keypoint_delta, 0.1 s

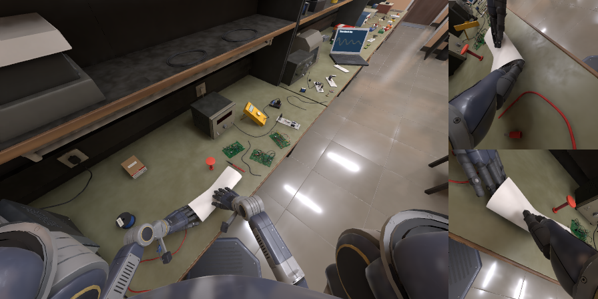R 21 732 196, 10 99 -10, -67 14 72, 28, tips 55 104 74, 26 141 101, 5 154 102, -18 145 98, -40 123 85. L -190 764 124, -6 100 -4, -72 -7 -69, 28, tips 56 -104 75, 26 -141 100, 4 -153 102, -17 -142 101, -40 -121 87. Camera 1522, 0 80 60, 100 0 0

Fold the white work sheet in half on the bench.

R501516499501499500501499500i501502497m500500500r500499500 L500503500500499500494500493t501500500i500497496m500506507r500497496l499498497
